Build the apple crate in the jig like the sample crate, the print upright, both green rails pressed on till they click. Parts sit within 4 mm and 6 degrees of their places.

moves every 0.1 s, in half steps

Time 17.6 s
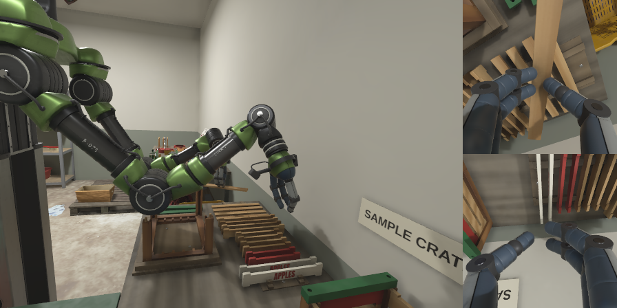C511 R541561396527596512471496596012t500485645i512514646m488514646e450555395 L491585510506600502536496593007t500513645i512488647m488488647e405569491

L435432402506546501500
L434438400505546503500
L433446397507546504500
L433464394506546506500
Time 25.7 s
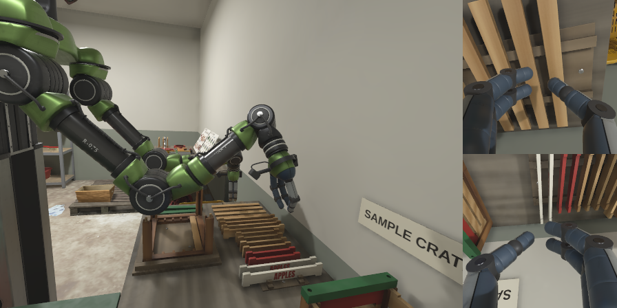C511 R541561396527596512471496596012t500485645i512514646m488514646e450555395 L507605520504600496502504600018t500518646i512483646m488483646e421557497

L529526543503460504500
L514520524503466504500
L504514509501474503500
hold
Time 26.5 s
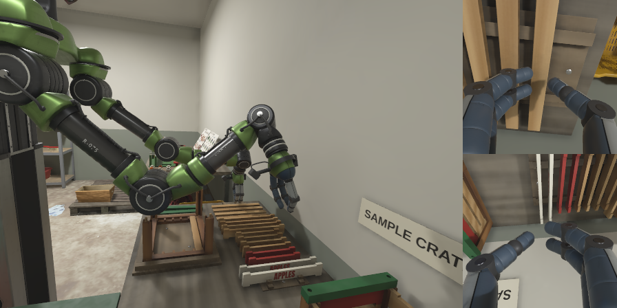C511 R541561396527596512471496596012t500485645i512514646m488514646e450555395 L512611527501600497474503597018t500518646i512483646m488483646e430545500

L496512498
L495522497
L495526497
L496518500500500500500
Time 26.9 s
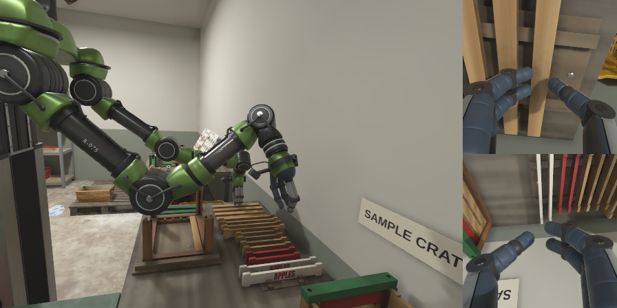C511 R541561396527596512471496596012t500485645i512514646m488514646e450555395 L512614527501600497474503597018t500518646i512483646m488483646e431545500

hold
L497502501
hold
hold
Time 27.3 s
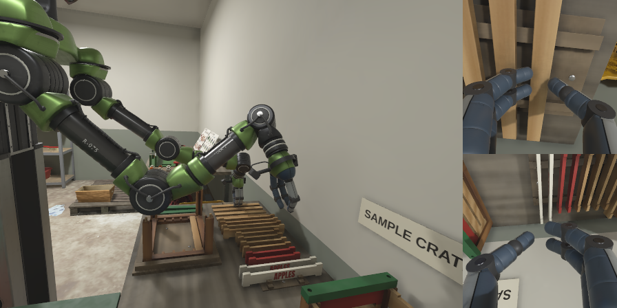C511 R541561396527596512471496596012t500485645i512514646m488514646e450555395 L512616527501600497474503597018t500518646i512483646m488483646e431544500

hold
Lt500495499i500504500m500504500
Lt500494499
Lt500494500i500505500m500504500
Lt500497499i500503499m500502499
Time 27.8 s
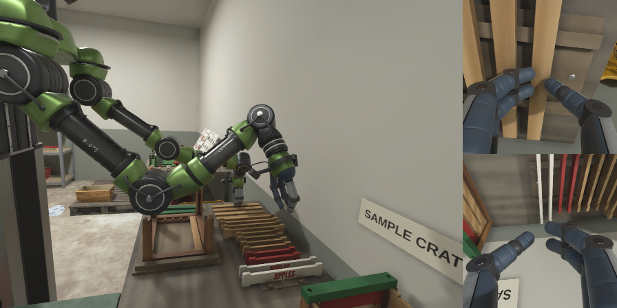C511 R541561396527596512471496596012t500485645i512514646m488514646e450555395 L512615527501600497474503597010t500513646i512487647m488486646e431544500

Lt500494497i500505498m500505498
Lt500493497i500506498m500506498
Lt500493497i500506498m500506498
Lt500492497i500507498m500507498
hold
Lt500491496i500508497m500508497
L496498500500502500500
L496488500500504500500t500489496i500509497m500509497
L496474500501508498500t500488495i500510496m500510496
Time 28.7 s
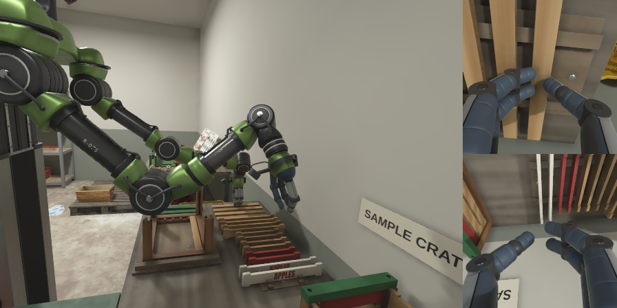C511 R541561396527596512471496596012t500485645i512514646m488514646e450555395 L512615527501600497475503597008t500512644i512487646m488487646e431544500

L495458497502516496500
L487448491502526496500t500487494i500511495m500511495
L474440477503536495500
L462434465503542495500t500486493i500512495m500512495
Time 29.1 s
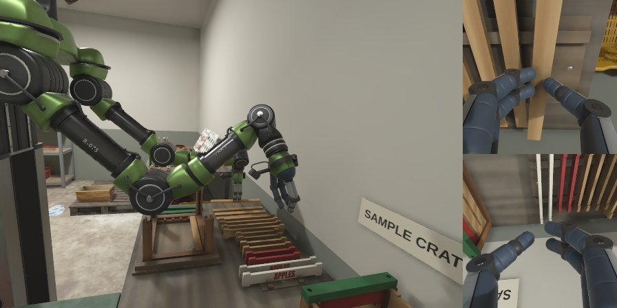C511 R541561396527596512471496596012t500485645i512514646m488514646e450555395 L511607525503600498488502599008t500512645i512487646m488487646e425552499

L448430453504544493500
L443428446504546493500
L438428438504546493500
L436428435504546493500
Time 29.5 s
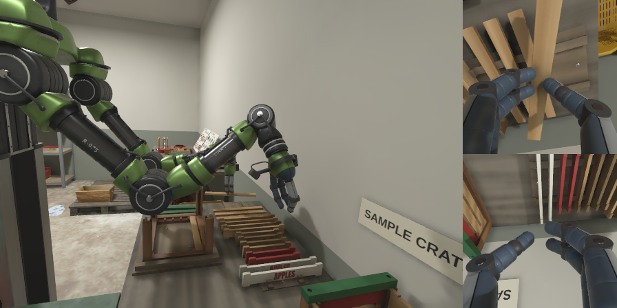C511 R541561396527596512471496596012t500485645i512514646m488514646e450555395 L504597518506600499512500599008t500512644i512487646m488487646e413564494

L435428432506546494500
L435428428506546497500
L438428422508544498500
L439428416509544500500
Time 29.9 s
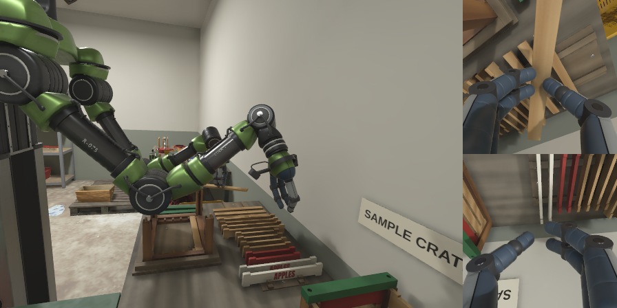C511 R541561396527596512471496596012t500485645i512514646m488514646e450555395 L493584505510600501539496592008t500512644i512487646m488487646e403570489

L438432409512544502500
L435440402511544504500
L433460397511544506500
L432482392511542506500
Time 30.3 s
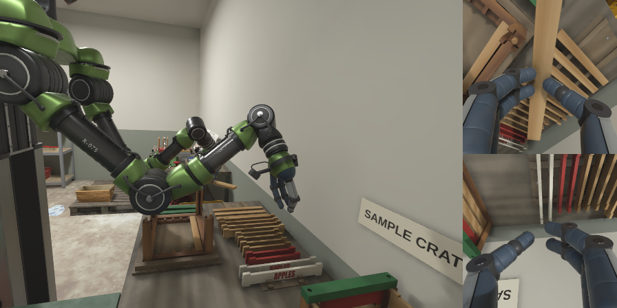C511 R541561396527596512471496596012t500485645i512514646m488514646e450555395 L481572487509599506564490576008t500512644i512487646m488487646e398572482

L432514392509540505500
L434540395505540503500
L439566404504540502500
L445582413502540501500
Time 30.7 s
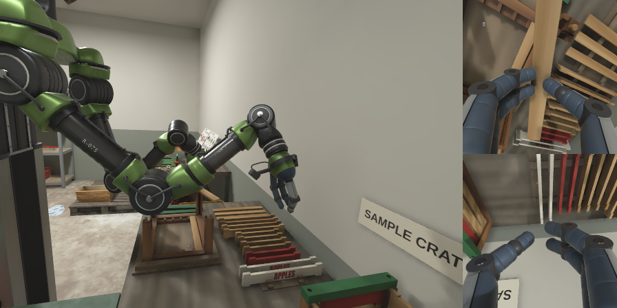C511 R541561396527596512471496596012t500485645i512514646m488514646e450555395 L470577468509599508581488557008t500512644i512487646m488487646e387577478

L450594420500540500500
L458602427500538500500
L469604440501536498500
L479600454502532496500
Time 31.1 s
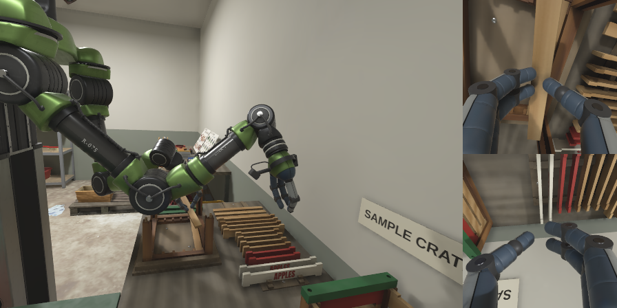C511 R541561396527596512471496596012t500485645i512514646m488514646e450555395 L464592456510599508591488539008t500512644i512487646m488487646e373581481

L488584473500524496500
L492566489499518497500
L496540498
hold
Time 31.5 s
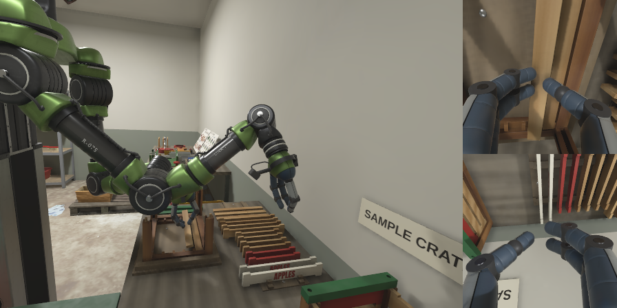C511 R541561396527596512471496596012t500485645i512514646m488514646e450555395 L462607452513599507596486525008t500512644i512487646m488487646e367582484

hold
hold
L497498501
hold
L496504500500500496500
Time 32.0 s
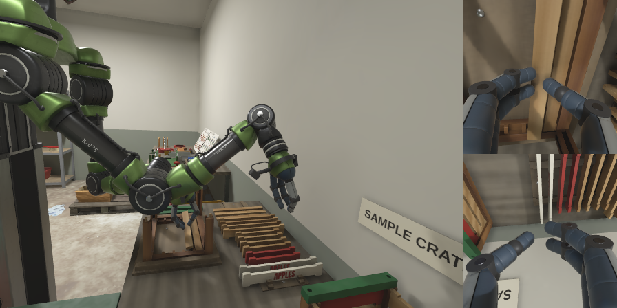C511 R541561396527596512471496596012t500485645i512514646m488514646e450555395 L462608452513599506596486525008t500512644i512487646m488487646e366582484

L496508500
L496512500
L498508499501500498500
L499504497
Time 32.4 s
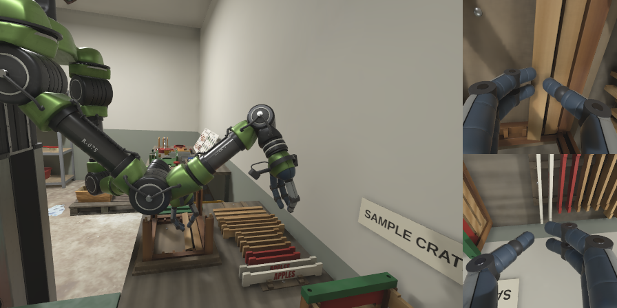C511 R541561396527596512471496596012t500485645i512514646m488514646e450555395 L462610451515599507596484525008t500512644i512487646m488487646e365582485

L498502495
L499502497498500499500
L497504501496500498500
hold
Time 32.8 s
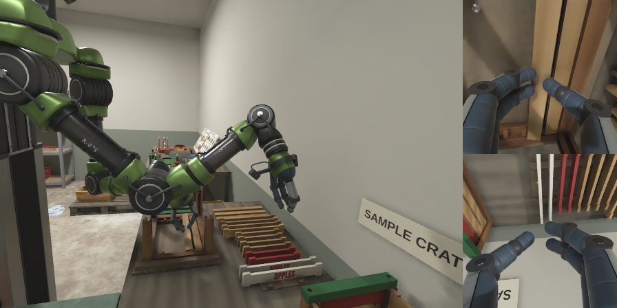C511 R541561396527596512471496596012t500485645i512514646m488514646e450555395 L462611451516599506595484525008t500512644i512487646m488487646e365582485

L496504503496500498500
L495502502
L495502502497500501500
L496502500497500505500
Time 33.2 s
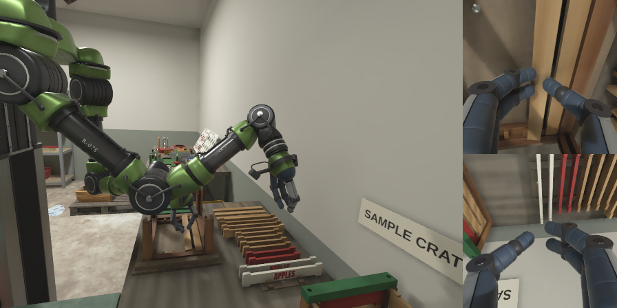C511 R541561396527596512471496596012t500485645i512514646m488514646e450555395 L462611451516599504595484525008t500512644i512487646m488487646e364582486

L499504502496500511500
L504506502495500518500
L505506503495500522500
L504504502497500519500
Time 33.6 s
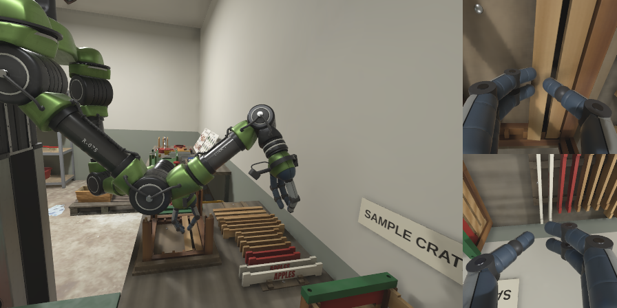C511 R541561396527596512471496596012t500485645i512514646m488514646e450555395 L462612451505600501597495525008t500512644i512487646m488487646e367582484

hold
L499498502
hold
hold
Lt500487495i500510496m500510496
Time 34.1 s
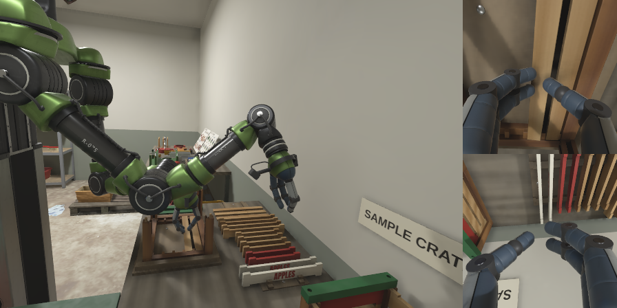C511 R541561396527596512471496596012t500485645i512514646m488514646e450555395 L462612451502600501597497525008t500512644i512487646m488487646e370582483

Lt500494498i500505498m500505498
Lt500502501i500498500m500498500
Lt500505501i500496500m500496500
Lt500506501i500495500
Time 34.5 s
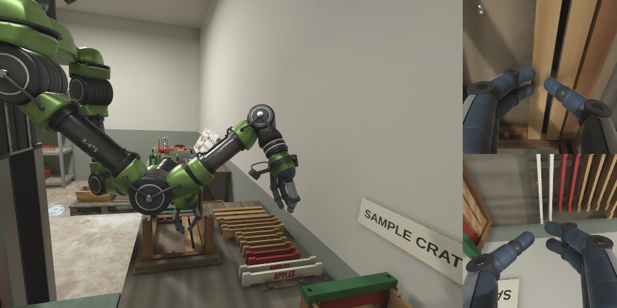C511 R541561396527596512471496596012t500485645i512514646m488514646e450555395 L462612451502600501597497525012t500515645i512486646m488485646e370582483

hold
Lt500502500i500499500
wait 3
L499492502
L497480501500498500500
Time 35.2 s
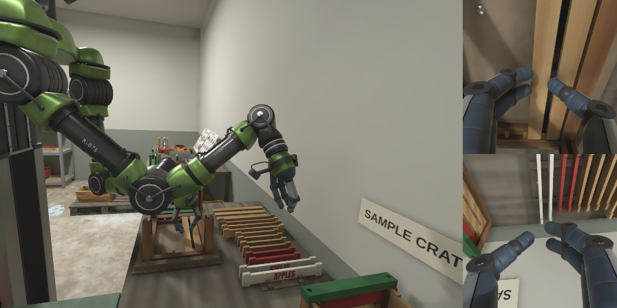C511 R541561396527596512471496596012t500485645i512514646m488514646e450555395 L462612451502600501597497525017t500518645i512484646m488483646e370582483

L500466500500492500500
L500460500499484502500
L508454507501474503500
L518450517502466505500
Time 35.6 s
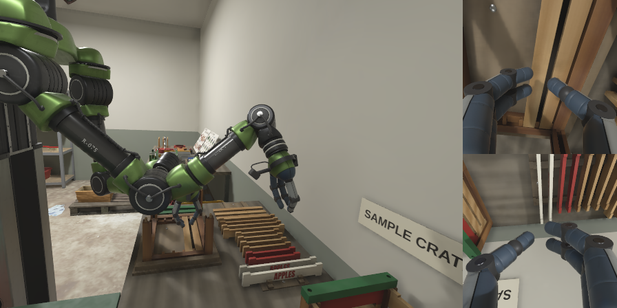C511 R541561396527596512471496596012t500485645i512514646m488514646e450555395 L463605452501600501593498536017t500518645i512484646m488483646e373581482

L531446526503460506500
L541444537503456506500
L550444546503456504500
L556450556503456504500
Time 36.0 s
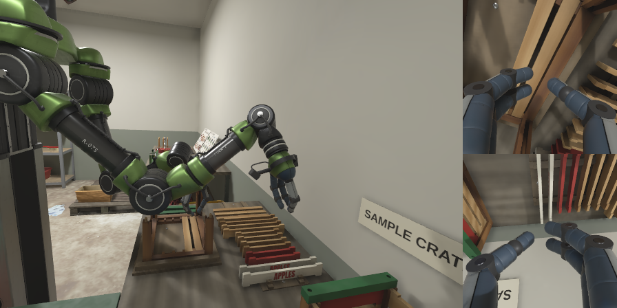C511 R541561396527596512471496596012t500485645i512514646m488514646e450555395 L471596458497600502581501558017t500518645i512484646m488483646e384578478

L559458567499456502500
L561472579496456503500
L561486593492456498500
L559500604489456494500
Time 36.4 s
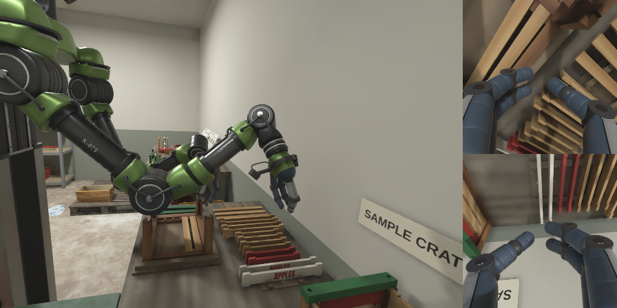C511 R541561396527596512471496596012t500485645i512514646m488514646e450555395 L482591472496600498563504578017t500518645i512484646m488483646e396573479

L556514609490458490500
L554526612488458489500
L554536612491458488500
L558540610491458488500
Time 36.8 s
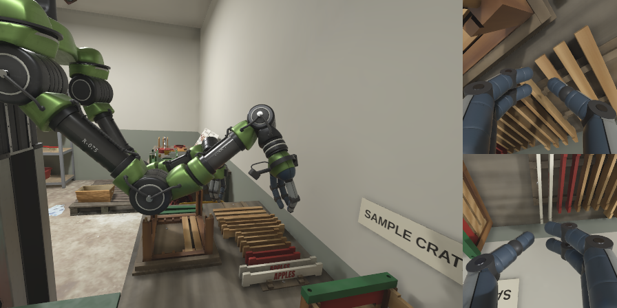C511 R541561396527596512471496596012t500485645i512514646m488514646e450555395 L492596491504600492542506591017t500518645i512484646m488483646e401571486

L561540600493458492500
L564538588496456498500
L567532573501456503500
L568530563504456505500
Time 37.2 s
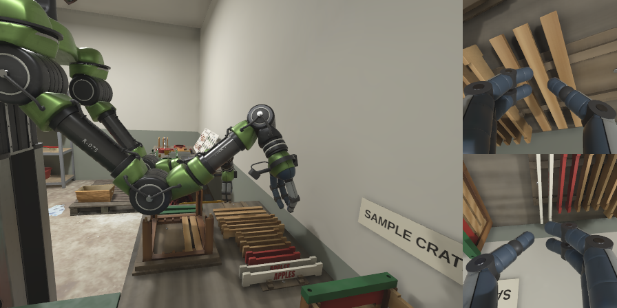C511 R541561396527596512471496596012t500485645i512514646m488514646e450555395 L502602505507599490520508598017t500518645i512484646m488483646e410566491

L564528554506456506500
L560526549505456507500
L548524538505458507500
L535522528505460507500
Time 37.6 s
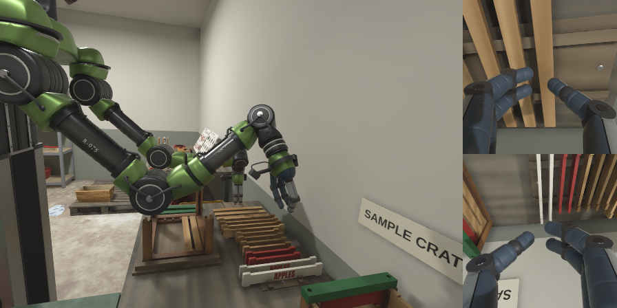C511 R541561396527596512471496596012t500485645i512514646m488514646e450555395 L514608515504600495490505599017t500518645i512484646m488483646e425553494

L518520517503466506500
L507514508503474506500
L499508502503482504500
hold
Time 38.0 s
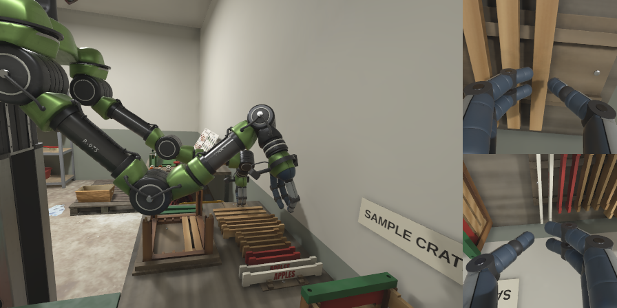C511 R541561396527596512471496596012t500485645i512514646m488514646e450555395 L516611516501600497476503597017t500518645i512484646m488483646e433542495

hold
hold
hold
L496512500
L493524501
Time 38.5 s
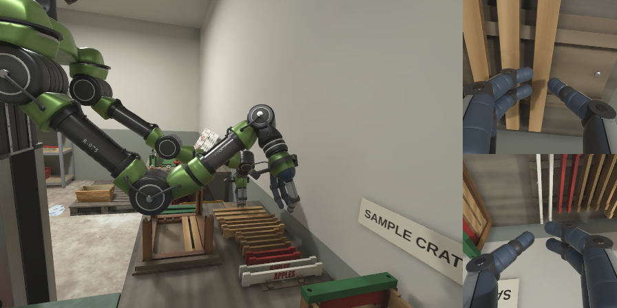C511 R541561396527596512471496596012t500485645i512514646m488514646e450555395 L515612516501600498474503597017t500518645i512484646m488483646e434541495

L493526501
L495518502
hold
L496502500
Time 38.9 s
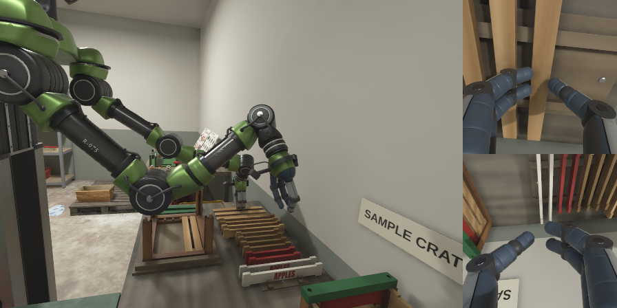C511 R541561396527596512471496596012t500485645i512514646m488514646e450555395 L515616516501600497474503597017t500518645i512484646m488483646e434540495

hold
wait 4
L494496499
hold
hold
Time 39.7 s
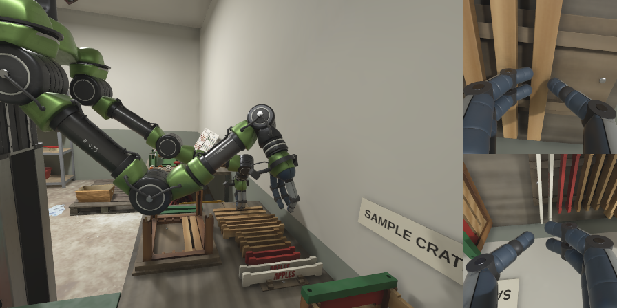C511 R541561396527596512471496596012t500485645i512514646m488514646e450555395 L515615516501600498474503597017t500518645i512484646m488483646e434541495

L495498502
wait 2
Lt500495500i500504500m500504500
hold
Lt500495500i500504500m500504500
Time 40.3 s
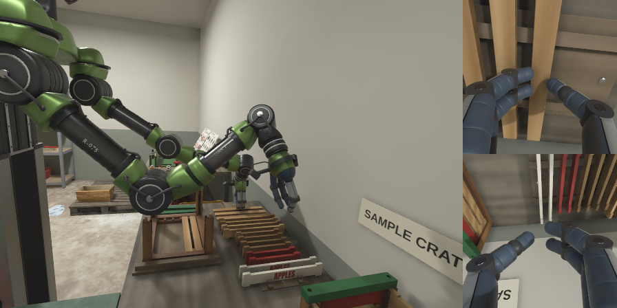C511 R541561396527596512471496596012t500485645i512514646m488514646e450555395 L515615516501600497474503597013t500515646i512485646m488485646e434541495

Lt500501500i500505500m500505500
hold
Lt500497499i500502499m500502499
Lt500490497i500505498m500505498
Lt500484494i500509496m500509496
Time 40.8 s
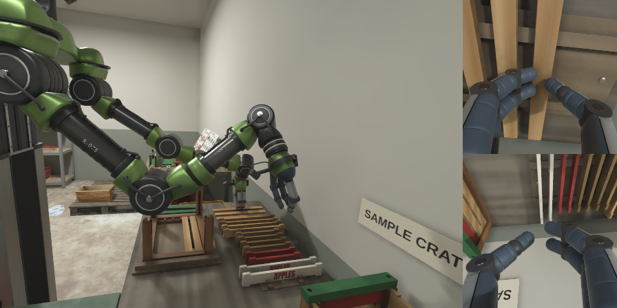C511 R541561396527596512471496596012t500485645i512514646m488514646e450555395 L515615516501600498474503597008t500513645i512488646m488488646e434541495

Lt500484493i500511495m500511495
Lt500485493
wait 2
L496486500498504499500
L496474500498508499500
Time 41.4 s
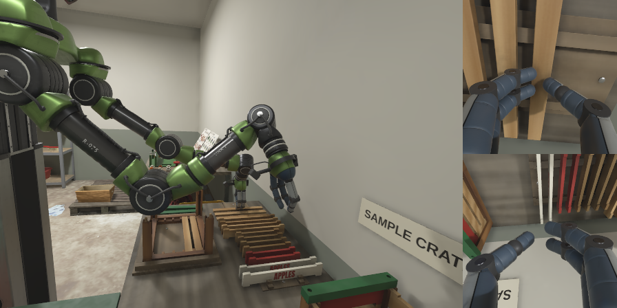C511 R541561396527596512471496596012t500485645i512514646m488514646e450555395 L515615516501600497476503597008t500512645i512488647m488488647e434541495

L494458499499516497500
L488448498500524496500
L472440489499534493500
L455430482499540493500
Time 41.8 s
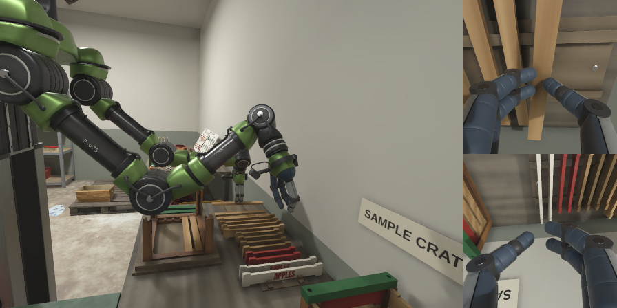C511 R541561396527596512471496596012t500485645i512514646m488514646e450555395 L513606515503600496491504599008t500512645i512488647m488488647e427550495

L438426475499544493500
L428422469499544493500
L422422464499544493500
L418422457501546494500
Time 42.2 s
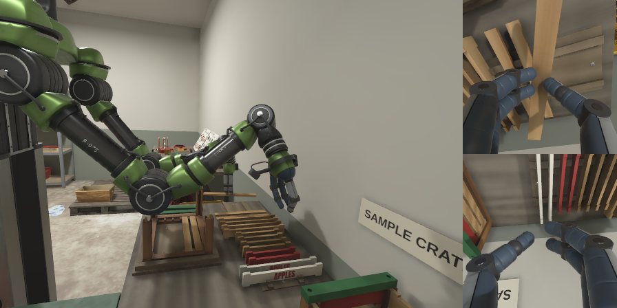C511 R541561396527596512471496596012t500485645i512514646m488514646e450555395 L501592509507600495517504598008t500512645i512488647m488488647e413563492

L416422449503546495500
L416420442506546497500
L417420431510544499500
L418424425511542501500
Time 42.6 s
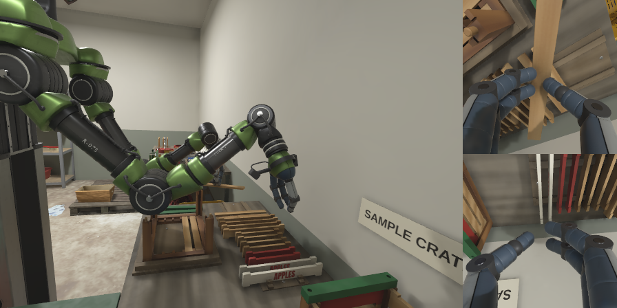C511 R541561396527596512471496596012t500485645i512514646m488514646e450555395 L487579499508600497543499590008t500512645i512488647m488488647e403570489

L419436414512542502500
L420452408511540504500
L423480400511540501500
L426508398509540500500
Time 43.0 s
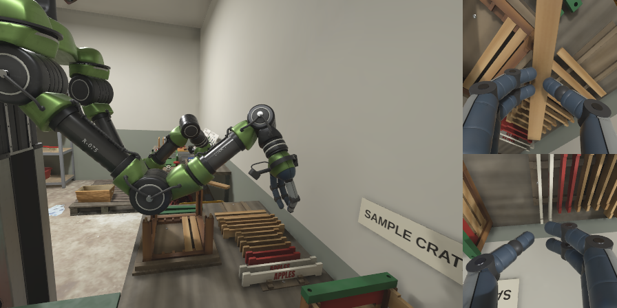C511 R541561396527596512471496596012t500485645i512514646m488514646e450555395 L475572485507600502561494579008t500512645i512488647m488488647e396573482

L431538398507542499500
L435558402507540499500
L439574407505540498500
L444582412505540498500
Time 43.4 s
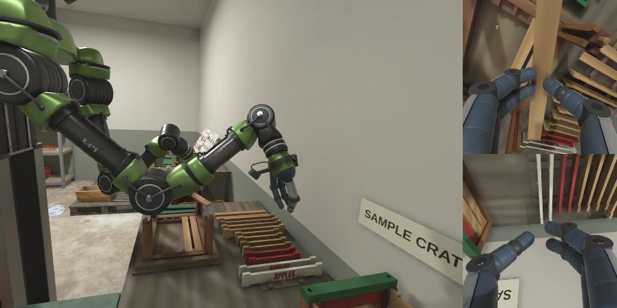C511 R541561396527596512471496596012t500485645i512514646m488514646e450555395 L464580468509599505578490561008t500512645i512488647m488488647e382579480

L449588415504540497500
L450592420504540497500
L457592433504540497500
L465588448504536497500
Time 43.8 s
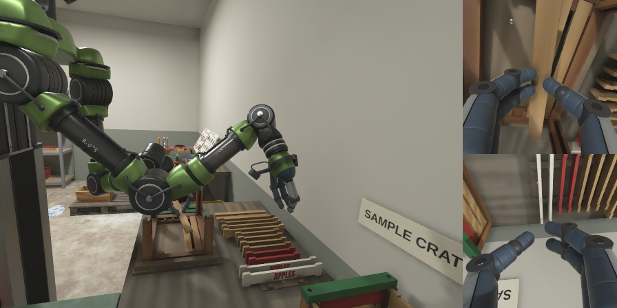C511 R541561396527596512471496596012t500485645i512514646m488514646e450555395 L456596454511599506591487540008t500512645i512488647m488488647e368582483

L479574468504530497500
L490560485504522497500
L496536498501514498500
hold
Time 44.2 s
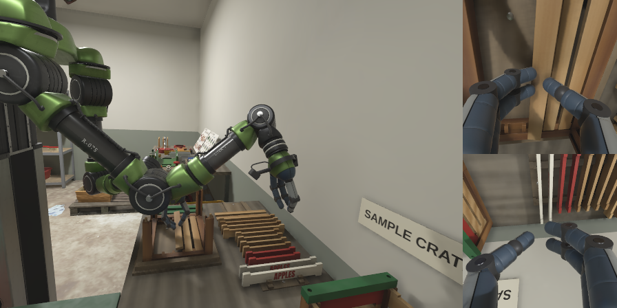C511 R541561396527596512471496596012t500485645i512514646m488514646e450555395 L454608449514599507596485525008t500512645i512488647m488488647e361583486

hold
L497498501
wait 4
L500500500
hold
hold
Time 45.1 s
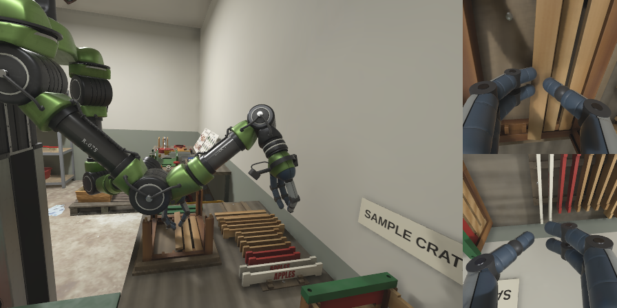C511 R541561396527596512471496596012t500485645i512514646m488514646e450555395 L454608449514599506596485525008t500512645i512488647m488488647e361583487

hold
L496504500501502494500
L494508499503502490500
L494512499
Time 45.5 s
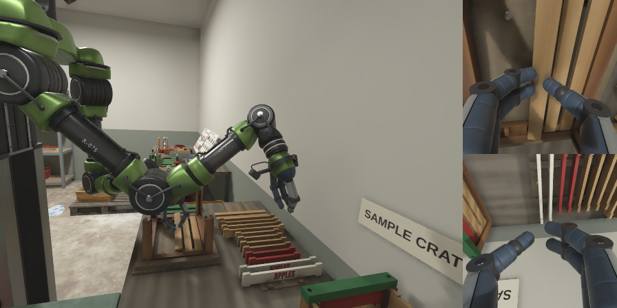C511 R541561396527596512471496596012t500485645i512514646m488514646e450555395 L454609449517598507595482524008t500512645i512488647m488488647e360583488

L497508501
L498506499
L499502497
L499502497498500499500
